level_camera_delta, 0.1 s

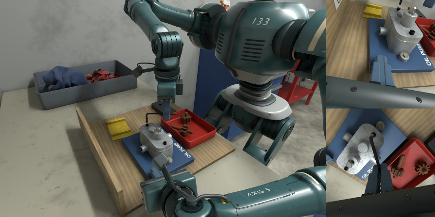R 13 306 475, 1 100 2, 3 -2 100, 4. L -17 390 327, -33 44 84, 93 2 36, 0. Base. Camera 432, 0 51 86, 100 -1 0

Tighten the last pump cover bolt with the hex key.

R499484497500466500497 L503520500497500496501 B500500500
